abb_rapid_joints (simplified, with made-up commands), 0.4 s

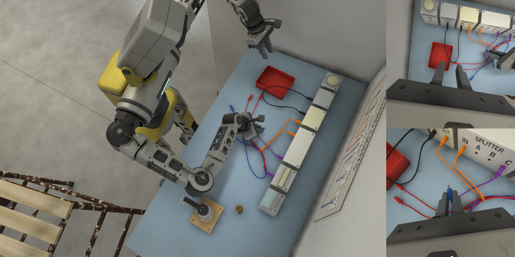R joints 74 12 -104 98 -141 58 66, 446 86 70, 46 35 -82, 60 -80 0, 11. L joints 71 90 -60 128 -94 75 24, 392 333 268, 43 -11 -90, -26 -97 0, 27. Torso joints 471. Base. Camera 525 -426 1274, -27 32 -91, 92 37 -14
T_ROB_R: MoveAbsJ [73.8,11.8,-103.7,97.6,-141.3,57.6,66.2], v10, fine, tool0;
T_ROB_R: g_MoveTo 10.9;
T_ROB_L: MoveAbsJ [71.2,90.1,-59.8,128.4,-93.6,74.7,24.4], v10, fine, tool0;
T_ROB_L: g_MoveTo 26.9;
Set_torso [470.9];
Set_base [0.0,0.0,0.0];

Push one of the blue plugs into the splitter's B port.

T_ROB_R: MoveAbsJ [72.1,8.6,-99.8,92.5,-143.7,68.2,77.9], v100, fine, tool0;
T_ROB_R: g_MoveTo 0.0;
Set_base [0.2,-0.1,0.0];
